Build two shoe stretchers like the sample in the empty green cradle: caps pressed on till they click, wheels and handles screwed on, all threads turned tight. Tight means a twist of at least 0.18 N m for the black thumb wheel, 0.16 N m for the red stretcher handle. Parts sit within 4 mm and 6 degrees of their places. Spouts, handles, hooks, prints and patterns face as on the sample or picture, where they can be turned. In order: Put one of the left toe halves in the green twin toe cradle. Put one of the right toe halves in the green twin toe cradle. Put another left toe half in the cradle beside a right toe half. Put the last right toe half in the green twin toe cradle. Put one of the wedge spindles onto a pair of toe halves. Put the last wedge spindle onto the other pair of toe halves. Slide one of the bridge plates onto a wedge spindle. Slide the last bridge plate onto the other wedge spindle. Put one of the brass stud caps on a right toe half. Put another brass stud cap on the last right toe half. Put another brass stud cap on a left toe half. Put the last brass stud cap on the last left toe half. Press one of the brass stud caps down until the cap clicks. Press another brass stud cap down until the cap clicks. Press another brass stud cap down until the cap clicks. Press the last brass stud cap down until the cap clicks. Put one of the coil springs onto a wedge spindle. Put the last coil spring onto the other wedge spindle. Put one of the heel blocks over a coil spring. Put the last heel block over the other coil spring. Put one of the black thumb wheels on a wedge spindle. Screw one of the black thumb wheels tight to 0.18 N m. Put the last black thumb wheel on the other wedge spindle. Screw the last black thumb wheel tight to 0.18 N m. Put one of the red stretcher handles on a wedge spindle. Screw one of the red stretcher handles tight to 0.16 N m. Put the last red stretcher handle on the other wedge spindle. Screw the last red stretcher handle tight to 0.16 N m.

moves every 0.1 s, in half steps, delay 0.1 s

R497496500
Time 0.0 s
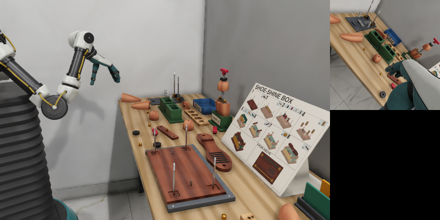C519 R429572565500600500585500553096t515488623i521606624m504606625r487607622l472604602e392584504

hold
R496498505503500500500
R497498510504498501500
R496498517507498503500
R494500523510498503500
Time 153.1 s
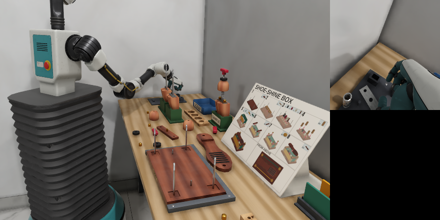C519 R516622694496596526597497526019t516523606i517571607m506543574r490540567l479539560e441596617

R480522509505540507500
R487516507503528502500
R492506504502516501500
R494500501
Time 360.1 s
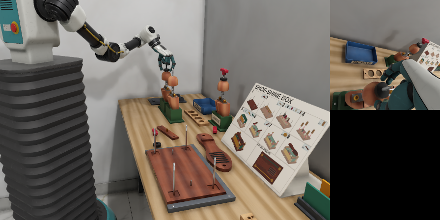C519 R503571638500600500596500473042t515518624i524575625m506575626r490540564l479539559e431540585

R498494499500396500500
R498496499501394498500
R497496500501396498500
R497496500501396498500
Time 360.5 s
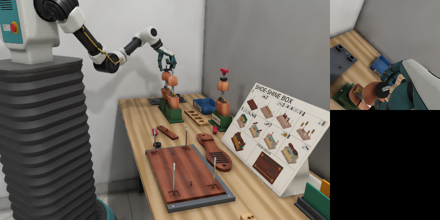C519 R503571638500600500588500548042t515518624i524575625m506575626r490540566l478539560e431551573

R497496500500396500500
R496496499500394500500
R497494500500394500500
R498496499500396503500
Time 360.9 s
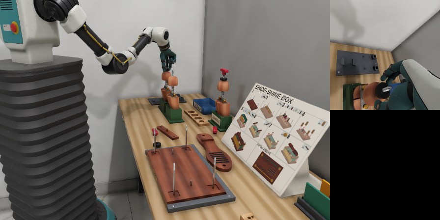C519 R503571639501600499520500598042t515518624i524575625m506575626r490540566l478539560e446549562

R498496499500396503500
R498494499502404501500
R496494499502422501500
R496496499500434500500
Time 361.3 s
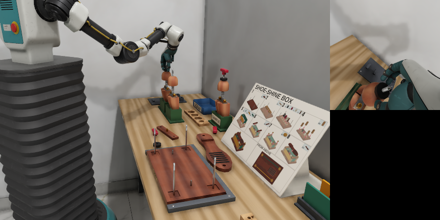C519 R503571639500600500454500589042t515518624i524575625m506575626r490540566l478539560e457535568

R497494498500440500500t500508500i500491500m500491500
R497494498500454500500t500504500i500498500m500498500
R496494499500472500500t500501500i500498500m500498500
Rt500504500i500494500m500494500
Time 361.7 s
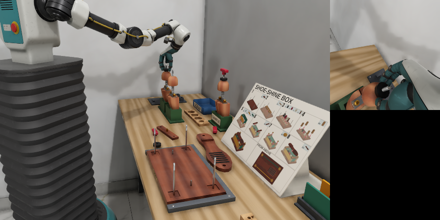C519 R503571639500600500427500568034t515523624i524571626m506572626r490540566l478539560e460520577

R497496498500508500500i500494500m500494500
R495498496500530500500i500495500m500494500
R495498496498544499500t501506499i499497499m500498499
R495498496500550500500t503514496i499494498m500495497r500500497l501501498
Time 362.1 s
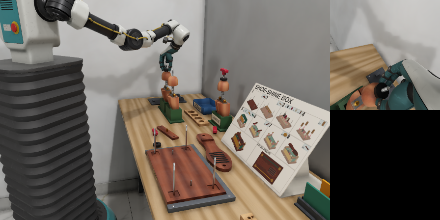C519 R503571639500600500439500579029t514523625i524567626m506567626r490540566l478539560e459529572

R496498499500554500500t504521494i498491497m500492496
R496498499500572500500i498490497m500491496r500500497l501500497
R496496499500596500500t503520495i498488497m500490497r500500497l500500498
R496496499500606500500l500500498
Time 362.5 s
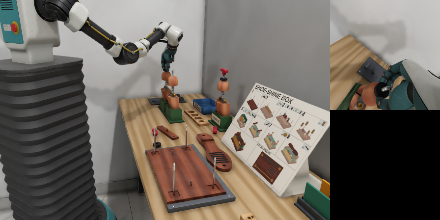C519 R503571638500600500489500599026t514525624i524567625m506566625r490540562l479539556e452544563

R494496501500608500500r500500497l500500498
R497498500498608499500
R497498500498608499500r500501497l500501498
R497498500498608499500
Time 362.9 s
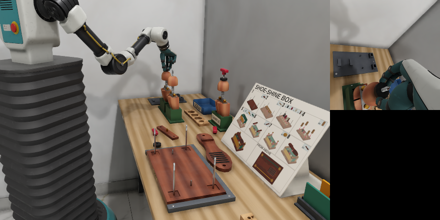C519 R503571638499600500563500578026t514525624i524567626m506566625r490540559l479540554e438552566

R497498500498610499500i498489497m500492497r500501498l500501498
R497498500497610500500
R496498499497610500500t503519495i499490497r500501498l500501498
R496498499496608499500
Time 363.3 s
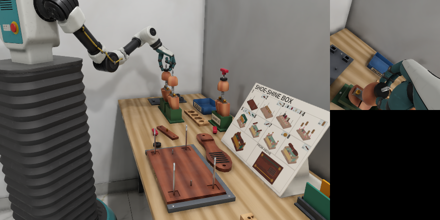C519 R503571638499600501598501518026t514525624i524567626m506566625r490541557l478541552e430550575

R496496502496606499500
R497496500498592499500
R496496499498576499500
R496496499500566500500t504520495r499501500
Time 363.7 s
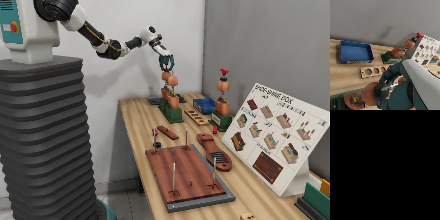C519 R503571639500600500583500444026t514525624i525567625m506566625r490542556l478542551e433533589

R496496499500548500500t502510498i499495499m500496499r500501500
R497496498t499500500i500499500m500499500r500499500
Rt500498500i500502500m500502500r500499500
Rt500496500i500504500m500504500
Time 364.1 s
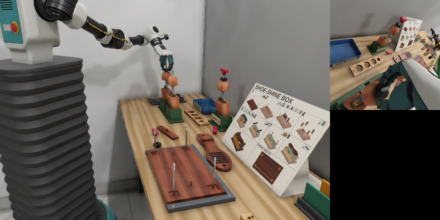C519 R503571638500600500569500427029t514523625i525568626m506567626r490542556l478542551e435525593

Rt500494500i500508500m500509500r500499502l500499501
Rt501495500i499506500r500499506l501497503
Rt501498500m500504500l501498505
Rl500499503
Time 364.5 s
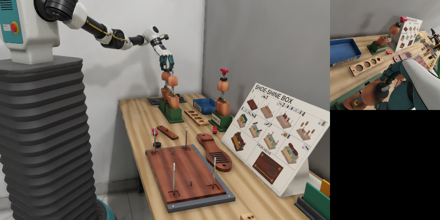C519 R503571638500600500569500428042t515518625i524575626m506575626r490540561l479539554e435525593

R497496500500484500500r500500502l500500502
R497496500500458500500r500500502l500500502
R497498498500440500500r500500502
R497496498500428500500r500500502
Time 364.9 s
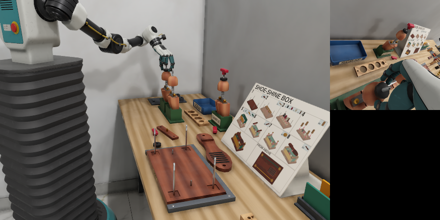C519 R503571639500600500585500448042t515518625i524575625m506575626r490541564l478539557e432535588

R498496499500414500500r500500502l500500502
R498498499500402500500r500500502
R498498499501396498500
R498496499501396498500l501500501
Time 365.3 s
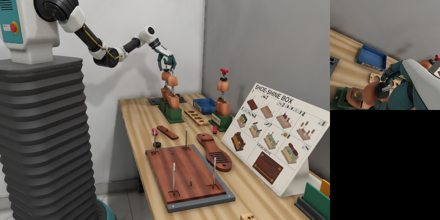C519 R503571639500600500599500514042t515518625i524575625m506575626r490540566l478539559e429548577

R496496499500394500500
R497494500500396500500
R497494500502396501500
R497496500502396501500
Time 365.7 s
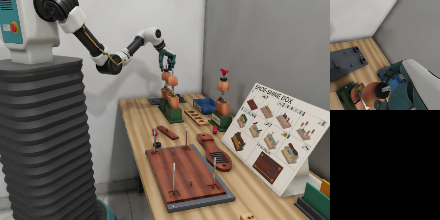C519 R503571639500600499561500579042t515518625i524575625m506575626r490540566l479539559e438552566

R497496498502394501500
R497496498502394501500
R498496499502396501500
R497494500502400501500
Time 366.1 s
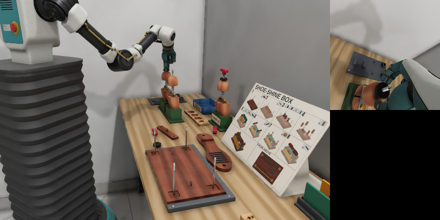C519 R503571639501600500488500599042t515518625i524575625m506575626r490540566l479539559e452544563

R497494500502418501500
R497494500500430500500
R497496498500438500500t500504500i500496500m500495500
R497494498500450500500t500511500i500489500m500494500
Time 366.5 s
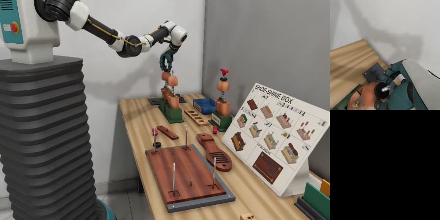C519 R503571639500600500438500579040t515519625i524574626m506574626r490540566l479539559e459528573

R497494498500464500500t500507500i500495500m500494500
Rt500505500i500494500m500494500
R494496498500500500500t500503499i499496499m500498499
R495496496498522499500t501511497i499493498m500496498r500500498l500500498
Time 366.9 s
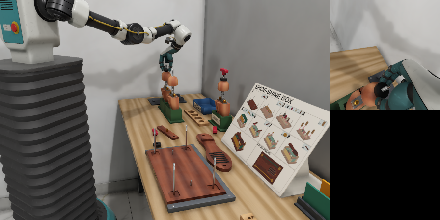C519 R503571639499600500427499568029t515524625i524568626m506568626r490540566l479539559e460520577

R497496498498540499500t501516496i499492498m500495498r500500497
R497496498500548500500m500495498l501500497
R494496498500548500500t502515496i499492498m500494498r500500497
R496496499500560500500r500500497l501501497
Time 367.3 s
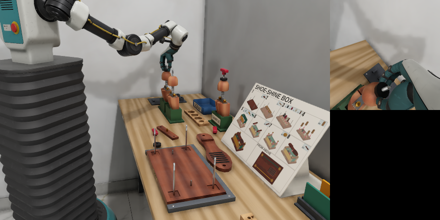C519 R503571638500600500452500588027t514525624i524568626m507568625r490540563l479539556e457534569

R497496500500584500500t503515497i498491498
R496496499500600500500t504514497r500500497l500500498
R494496501500606500500t504516496m499493498l500500498
R496496499498610499500t504518495i499490497m499492497r500500497l500500498
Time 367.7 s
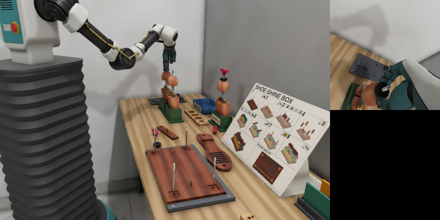C519 R503571638499600500518500598027t515525624i524568626m506568625r491540560l479540554e447549562

R497496500498610499500t503520494i499489497l500501498
R497496500498608499500t503521494i498488497m500492497r499501498
R497496500498610499500i498488497
R497496500497610500500l500501499
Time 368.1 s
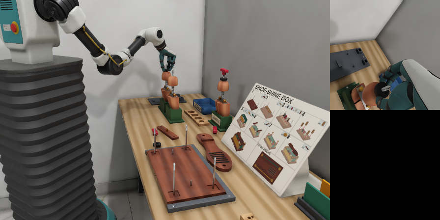C519 R503571638499600501584500555027t515526624i524568626m506567625r490541557l479541552e433552570

R497496500497608500500r500501499
R496496502497608500500
R496496502497608500500
R497496500497600500500r500502499
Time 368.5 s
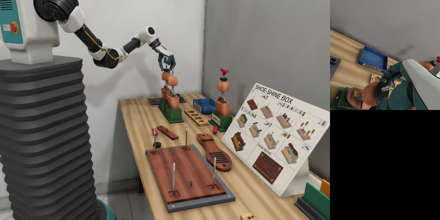C519 R503571639499600501598501478027t515526624i524568626m506567625r490542556l478541551e430543583

R497496498497582500500
R496496499497570500500
R496496499500560500500t502516496i499490498m500494498
R496494499500538500500t501506499i499496499m500498499
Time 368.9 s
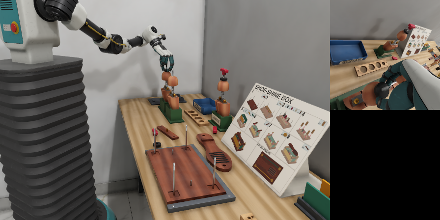C519 R503571639500600500572500431027t515526624i524568626m506567625r490543556l478541551e435527592

R497494498500512500500t500499500i500501500m500501500
Rt500497500i500503500m500503500
R497496498500498500500t500496500i500505500m500505500
Rt501494500i500507500m500507500r500498503l501498502
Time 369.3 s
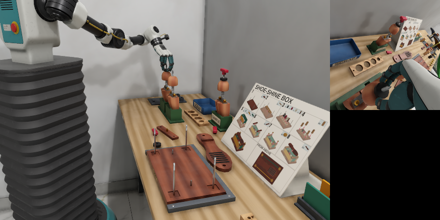C519 R503571639500600500568500427033t514522625i524571626m506571625r490543556l478541551e436524593

Rt501496500i500505500m500504500r500499503l500498505
Ri500502500r500498506l500499504
R497496500500496500500r500499503l500499503
R497496500500476500500l500501503
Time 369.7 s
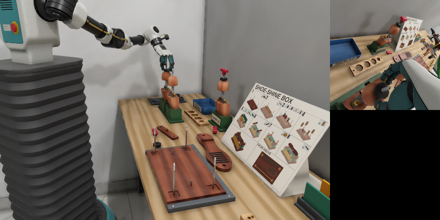C519 R503571639500600500569500428042t515518625i524575626m506575625r490541561l478539555e436524593

R496498499500452500500r500500502l500500503
R495498496501438498500
R497498498501426498500r500500502
R496498499501412498500r500500502l501500501
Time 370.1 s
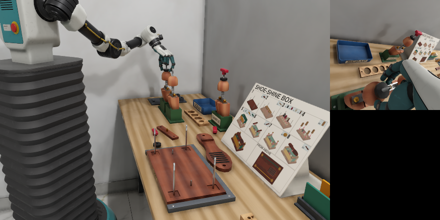C519 R503571639500600500593500464042t515518625i524575626m506575625r490541563l478539558e431539585

R497496500500402500500
R498496499500398500500r500500502
R498496499501396498500l500500501
R498496499501396498500r500499501
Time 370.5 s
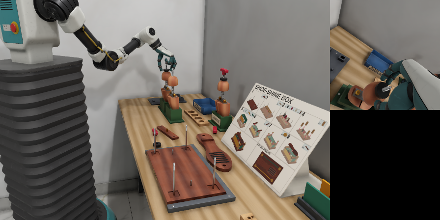C519 R503571639500600500593500537042t515518625i524575626m506575625r490541565l479540559e430551573

R498494499500396500500
R497496500500396500500
R496496499500396500500
R496496499502394501500
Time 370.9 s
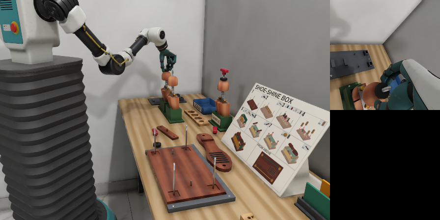C519 R503571639501600499541500591042t515518625i524575626m506575625r490540566l479539560e442551564

R497496500500396503500
R498496499500396503500
R498494499502404501500
R497494498502420501500
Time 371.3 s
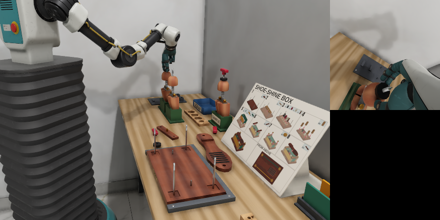C519 R503571639500600500468500595042t515518625i524575626m506575625r490540566l479539560e455539566

R496494499500432500500
R497494498500440500500t500506500i499493499m500494500
R496494499500452500500t500511500m500490500
R496496499500468500500t500505500i500494500m500495500
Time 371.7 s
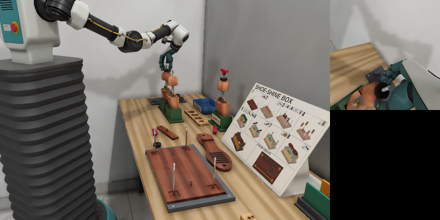C519 R503571639500600500430500572032t515523625i524570625m506569625r490540566l479539560e460523575

Rt500499500i500496500m500498500
R497496498500504500500t500505499i500499500m500498499
R497496498500526500500t501514497i499497499m500494498r500501498l500500498
R498496496500542500500t501517496i499496499m500493498r500500497l501500497
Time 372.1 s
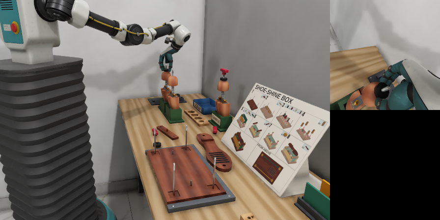C519 R503571639500600500432500573029t515525625i524569625m506568625r490540565l479539559e460524575

R495496496500548500500i499494498
R494496498500550500500t502515496i499493498m500492497r500500497l501501497
R496496499498564499500r500500497
R496496499498588499500l500500498
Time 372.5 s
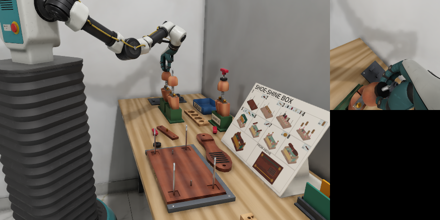C519 R503571638500600500465500594027t515526624i523569625m507568625r490540561l479540555e456538566

R494496501500604500500r500500497l500500498
R494496501500606500500t502517495i499492498m499491497l500500498
R497496500500608500500t502519495m499490497r500501497l500501498
R497496500498610499500i499491498l500501498
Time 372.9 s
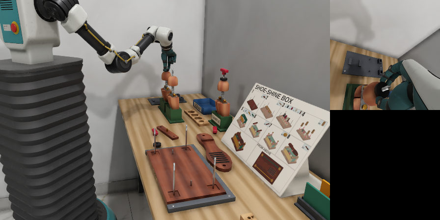C519 R503571638499600500542500591027t515526624i523569625m506568625r491540558l479541553e443551563

R497496500498608499500r499501498
R497496500498608499500r499501499l500501498
R497496500497610500500
R497496500497610500500
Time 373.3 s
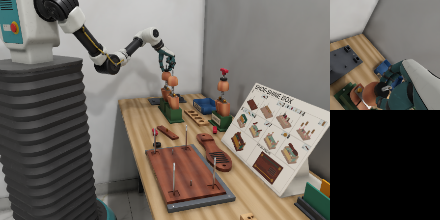C519 R503571638499600501594500533027t515526624i524568625m506567625r490542556l478542551e430551573

R497498500497608500500r500502499
R497498500497608500500
R497496500497598500500
R497496500497580500500
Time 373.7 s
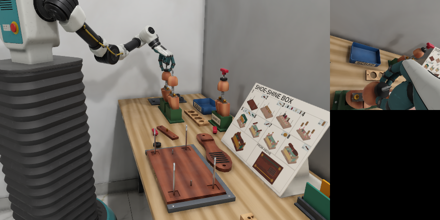C519 R503571639500600501591500458027t515526624i524568625m506567625r490543556l478542550e431538586

R497496500498568499500
R496496499500556500500t502513497i499495499m500494498
R494496498500530500500t501503500i500499500m500499500
R497496498t500498500i500502500m500501500
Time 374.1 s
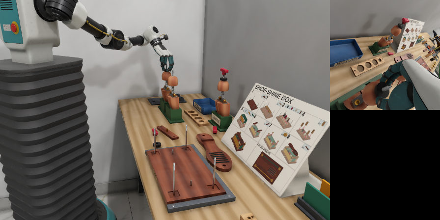C519 R503571639500600500568500427028t515525625i524569625m506568625r490543556l478542550e436524593

Rt500497500i500504500m500503500
Rt500494500i500506500m500506500r500499501l500500501
Rt500494500m500507500r500498504l500498504
Rt500497500i500502500m500504500l501497504
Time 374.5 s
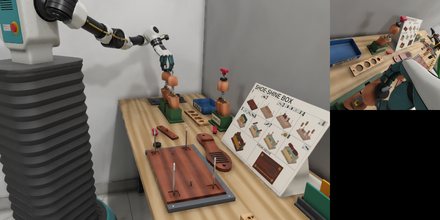C519 R503571639500600500568500427040t515519625i524574625m506573625r490542557l478541552e436524593

R497496500500492500500r500499506l500499504
R496496499500468500500l500500502
R494496498500444500500r500500504l500500502
R495496496500434500500
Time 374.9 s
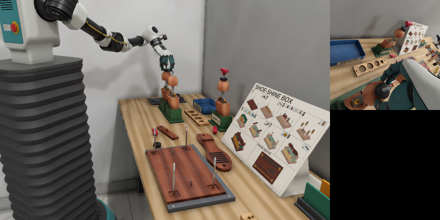C519 R503571639500600500583500444041t514519625i524575625m506575625r490541563l478540556e433533589

R497496498500424500500r500500502l500500502
R498496499502408501500
R498496499503398500500r500499501l501500502
R498496499501396498500r500499501
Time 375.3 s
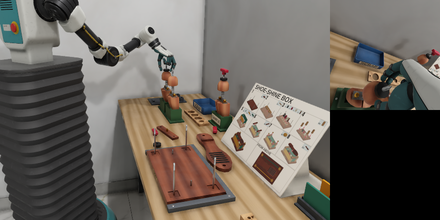C519 R503571638499600500600501505041t514519625i524575625m506575625r490541565l478540558e429547578

R497496500501396498500
R497496500501396498500l500499501
R498496499501396498500
R498496499500396500500
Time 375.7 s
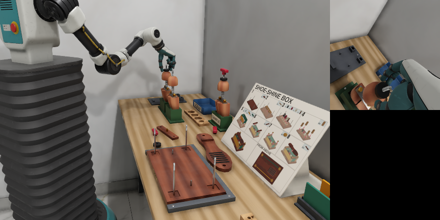C519 R503571639500600500575500566041t514519625i524575625m506575625r490540566l479539559e433552569

R497496500500394500500
R496494499502396501500
R497494498502396501500
R498496499500396503500
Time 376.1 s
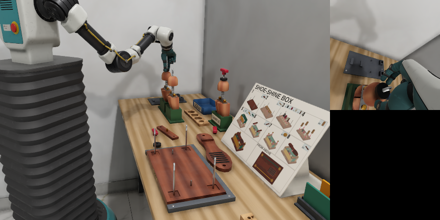C519 R503571638501600500498500600041t514519625i524575625m506575625r490540566l478539560e451546562

R497496500500408503500
R497494500502426501500
R497494498500436500500
R497494498500444500500t501506500i500491500m500491500
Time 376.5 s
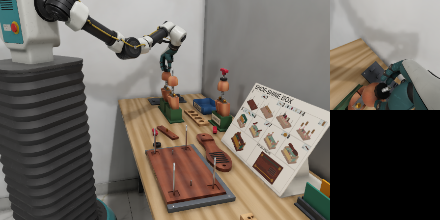C519 R503571639500600500442500582041t514519625i524575625m506575625r490540566l478539560e459530571

R496494499500456500500i500490500m500489500
R496496499501474498500t500506500i500495500m500495500
R497494498501492498500m500499500
R497496498500510500500t501515496i499495498m500495497r500501498l501501499
